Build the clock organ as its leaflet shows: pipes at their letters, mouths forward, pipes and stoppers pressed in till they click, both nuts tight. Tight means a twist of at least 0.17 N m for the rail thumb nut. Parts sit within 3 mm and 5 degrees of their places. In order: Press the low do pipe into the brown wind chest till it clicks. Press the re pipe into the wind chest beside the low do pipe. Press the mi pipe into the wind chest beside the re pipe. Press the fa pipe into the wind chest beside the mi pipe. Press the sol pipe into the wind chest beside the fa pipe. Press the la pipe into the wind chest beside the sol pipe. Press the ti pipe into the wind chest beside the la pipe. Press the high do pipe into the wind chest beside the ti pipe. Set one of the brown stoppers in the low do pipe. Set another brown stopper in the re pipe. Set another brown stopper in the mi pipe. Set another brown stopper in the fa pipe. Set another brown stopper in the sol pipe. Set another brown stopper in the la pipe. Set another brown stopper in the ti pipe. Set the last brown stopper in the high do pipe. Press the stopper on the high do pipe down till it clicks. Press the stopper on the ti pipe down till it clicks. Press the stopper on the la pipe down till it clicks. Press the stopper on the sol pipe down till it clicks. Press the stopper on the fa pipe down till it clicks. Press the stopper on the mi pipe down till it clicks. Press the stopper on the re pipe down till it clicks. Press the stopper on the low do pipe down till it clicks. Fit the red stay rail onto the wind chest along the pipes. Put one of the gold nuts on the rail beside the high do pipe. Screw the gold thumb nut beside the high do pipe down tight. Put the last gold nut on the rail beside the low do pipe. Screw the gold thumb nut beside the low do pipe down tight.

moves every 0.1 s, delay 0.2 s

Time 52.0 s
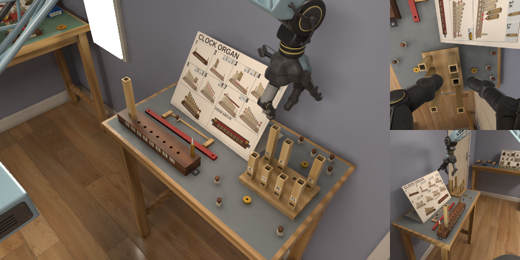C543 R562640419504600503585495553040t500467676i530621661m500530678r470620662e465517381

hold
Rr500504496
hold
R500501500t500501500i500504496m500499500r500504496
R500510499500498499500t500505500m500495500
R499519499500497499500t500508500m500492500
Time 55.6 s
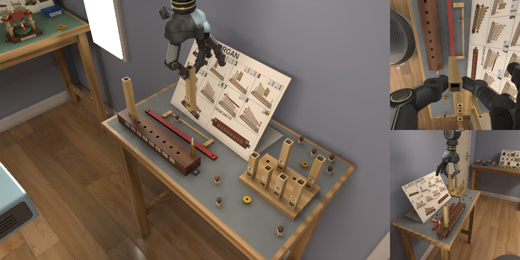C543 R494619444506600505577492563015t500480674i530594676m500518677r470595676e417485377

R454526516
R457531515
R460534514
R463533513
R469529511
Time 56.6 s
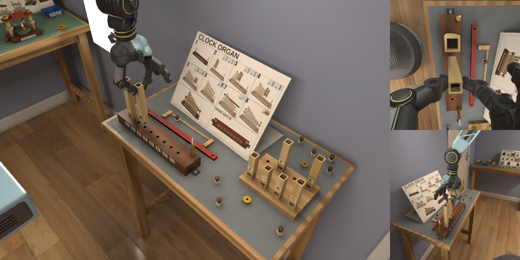C543 R457643457507600505576492564015t500480674i530594676m500518677r470595676e411488389

R494502506500498501500
R488504511500496501500
R487504512
R489503510
R494502506
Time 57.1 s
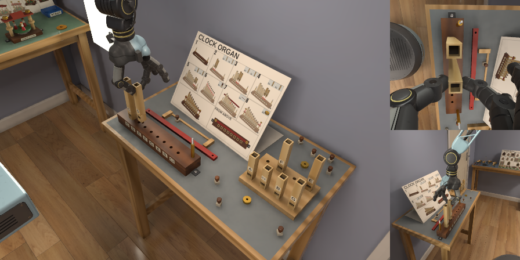C543 R455644459505600505574493566015t500480674i530594676m500518677r470595676e411489391

R498503503
R500503501
R499504500
R499505500
R500506500
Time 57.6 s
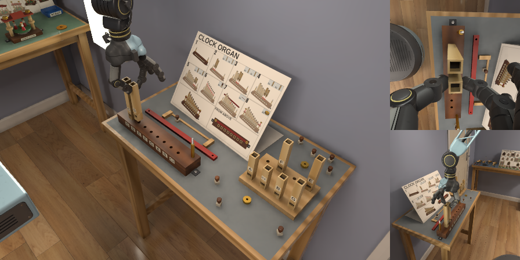C543 R452646462505600505574493566015t500480674i530594676m500518677r470595676e411490393

R501507500
R500509499
R500510499
R500511500
R500513500
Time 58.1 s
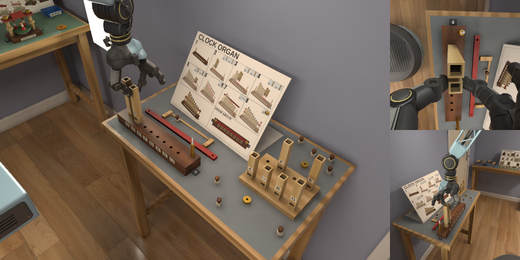C543 R452650462505600505574492567015t500480674i530594676m500518677r470595676e412491395

R500515499
R500515499
hold
R501509500
R501504500
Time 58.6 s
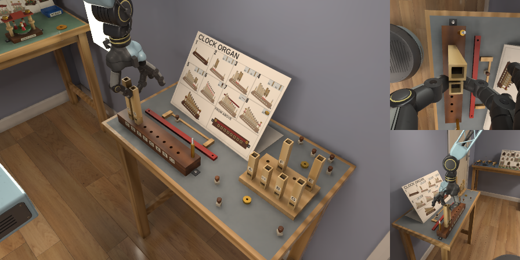C543 R452650462506600506574492567014t500481673i530594676m500518676r470595676e413492396

R501500500
R501498500
R501498500
hold
hold
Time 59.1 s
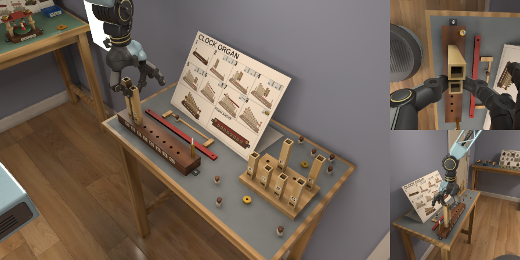C543 R452650462505600505574493567015t500480674i530594676m500518676r470595676e412491395

Rt500517493m500473488
R500500500t500501500m500499500
Rt500499500m500500501
R500498500m500500499
R501488500t500500499m500500499
R502476499t500500499m500500499
R509465495t500496500i500502499m500505500r500502499
R519463490t500490501i500515492m500510501r500515492
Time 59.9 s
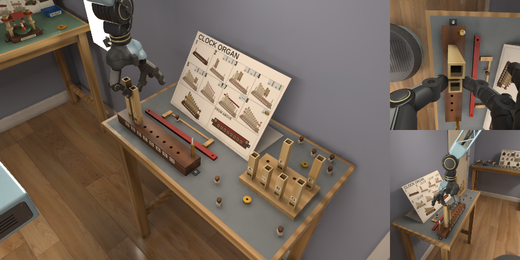C543 R452647462505600505574493567020t500477675i530594676m500520677r470595676e411489392

R533474484t500491501i500517491r500520489
R543487478i500517490r500520488
R549495475499499501500t500497501i500515489r500515489
R550496475i500513490r500510492
R549496475i500510492r500507494
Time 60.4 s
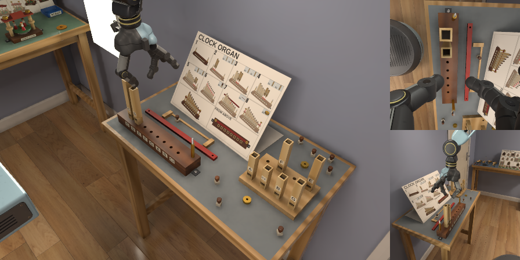C543 R467633454505600505574492567037t500469675i530612667m500529678r470616665e414486383

R549495475m500501500
R549496474r500502498
R550496475
R550496475500499500500i500501499
R549495475
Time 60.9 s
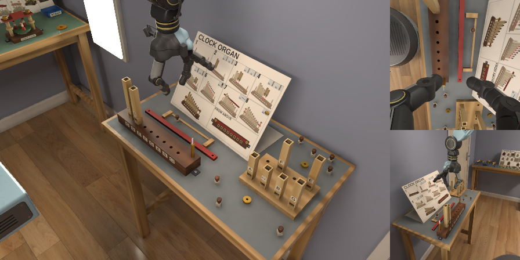C543 R493631441504600505574493567040t500467676i530624658m500530678r470624658e425489379

R549496475
R549495475500500499500
R549496475
R549495475
R549496476500499500500
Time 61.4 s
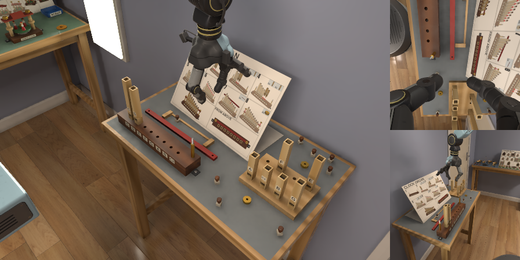C543 R518629428504600505573494568040t500467676i530625657m500530678r470624657e437493375

R549496476
R549499475
R549502475
R548508475
R547513476500499499500
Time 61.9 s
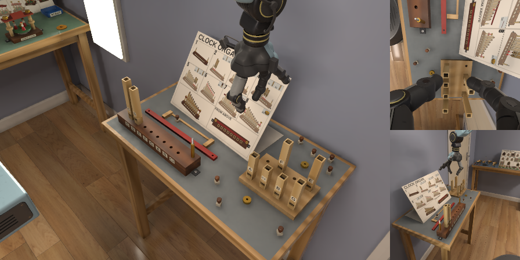C543 R544627415504600505572494569040t500467676i530625657m500530678r470624657e452502372

R546519477
R544524477
R543528478
R541529479
R538529481
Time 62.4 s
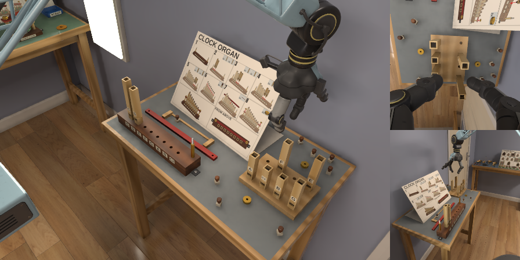C543 R568636402504600505572494570040t500467676i530625657m500530678r470624657e469517368

R535527482
R528522486
R521515489
R511508495
hold
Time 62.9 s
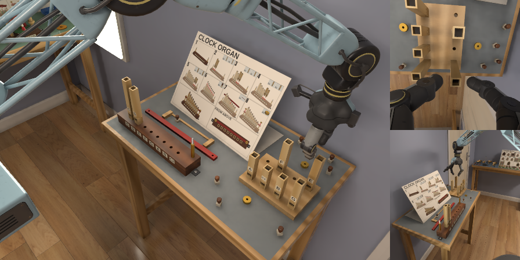C543 R586649393504600505572494570040t500467676i530625657m500530678r470624657e482533365

hold
hold
hold
hold
R500509499t500504500m500497500
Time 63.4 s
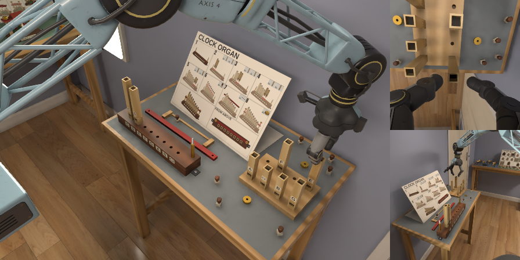C543 R588651392504600505572493570040t500467676i530625657m500530678r470624657e483533365

R499518499499501500500t500507500m500494500
R499521499t500510500m500491500
R500516500t500512500m500489500
R500509499t500501500m500499500
Rt500510497i500497503m500486496r500497503
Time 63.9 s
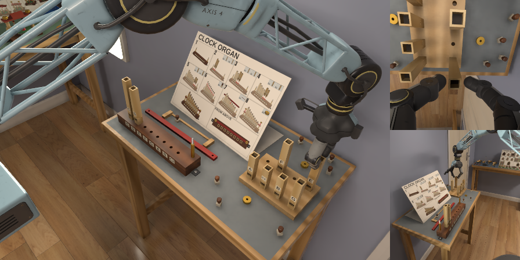C543 R588658392504600504572494569023t500476676i530625657m500522678r470624657e485537366

Rt500522490i500494505m500468484r500493506
Rt500534482i500493506m500452471r500493506
Rt500534482i500492506m500452470r500492506
R500498501i500492506r500492506
R500489501i500492506r500492506
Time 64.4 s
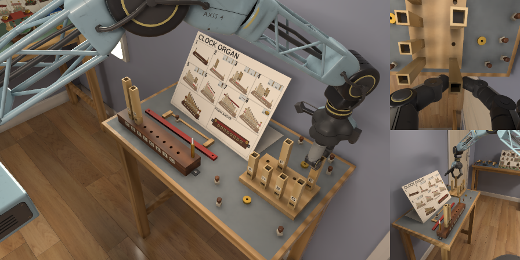C543 R588659392504600504572494569015t500480675i530618662m500518677r470617663e485537366

R500478500i500492505m500452470r500492505
R500465500i500492505r500492505
R499456500i500492505r500492505
R498449501i500492505r500492505
R494447502i500492504
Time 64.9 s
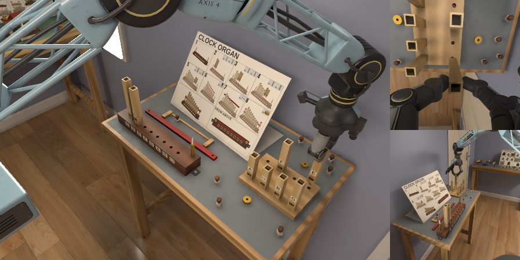C543 R588646392505600504572494569015t500480675i530606671m500518677r470605671e481531365

R485450507i500493504
R474458513
R462474519i500496502
R454488521
R451500523501500500500
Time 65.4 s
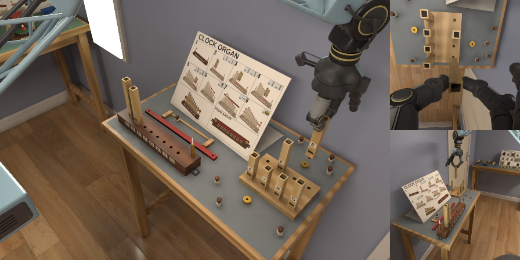C543 R578623397505600504572494569015t500480675i530597676m500518677r470600675e469516366

R450505523
R450507523
R450508523
R450508523
R450508523
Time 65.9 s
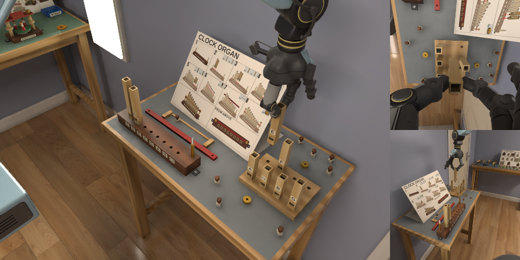C543 R552625409506600505572492569015t500480675i530595677m500518677r470600675e453502369

R450507523
R450507523
R450507523
R450508523500499500500
R451508524
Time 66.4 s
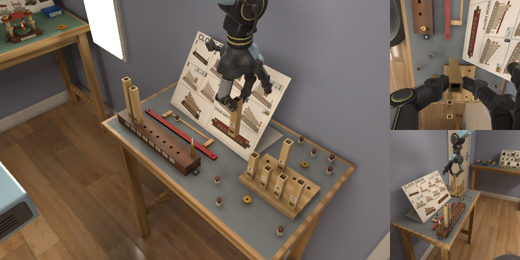C543 R526630421506600505572492569015t500481675i530595677m500518677r470599675e439494373

R450508523
R451509523
R451510522
R451512523
R451513522
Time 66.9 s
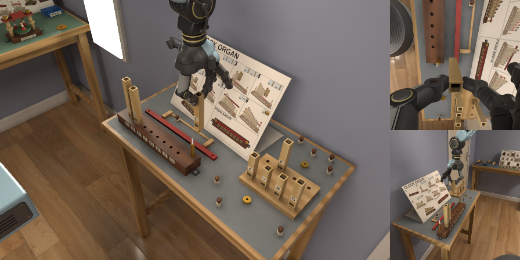C543 R500634433506600505571492569015t500481675i530595677m500518677r470599675e428489377

R452515522
R453516522
R454517521
R456517520
R463514517
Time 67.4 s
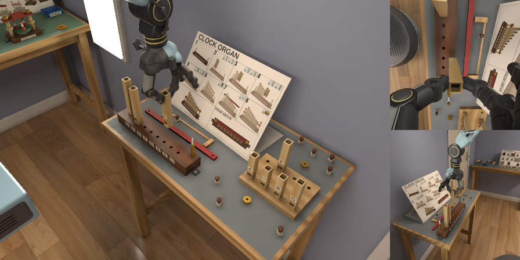C543 R475643445506600505572492569015t500481675i530595676m500518677r470599675e419488384

R472511513
R484506507
hold
hold
hold
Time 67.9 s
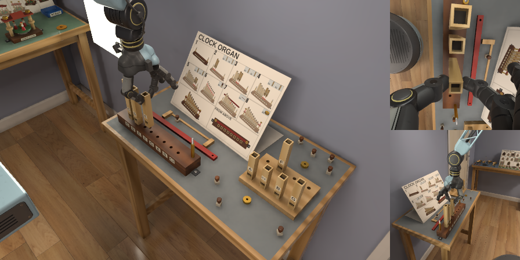C543 R463647451506600505571492570015t500481675i530595677m500518677r470599675e415489389

hold
R494502506500499500500
R489503511499499500500
R487503512499499500500
R490502510
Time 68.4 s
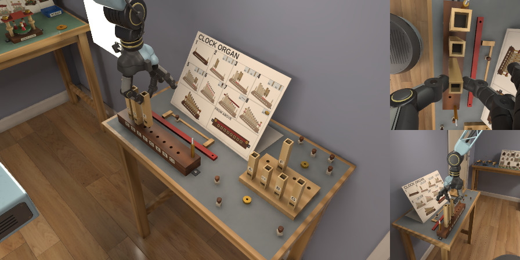C543 R461648453506600505571493570015t500481675i530595677m500518677r470599675e415490390

R494502505
R497503503
R499503501
R500504500
R500505499
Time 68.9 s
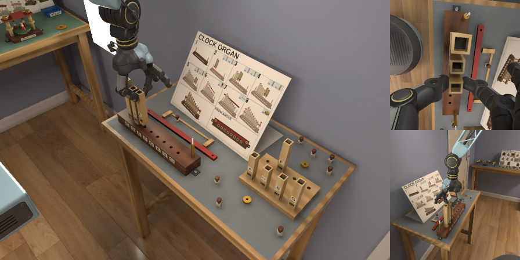C543 R458650456506600504571493571015t500481675i530595677m500518677r470599675e414491393

R500506499
R500508500
R500509500
R500510500
R500510500
